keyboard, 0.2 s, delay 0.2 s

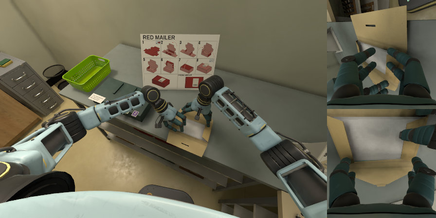R 161 562 352, -6 100 3, -91 -7 41, 112, tips 19 -73 128, 19 71 128, -19 72 128, -19 -72 128. L 76 563 297, 59 77 -26, -70 64 32, 24, tips 19 20 131, 19 -20 131, -19 -20 131, -19 20 131. Base. Head 10 54. Camera 1395, 0 81 58, 100 0 0

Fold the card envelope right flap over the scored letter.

R> f1
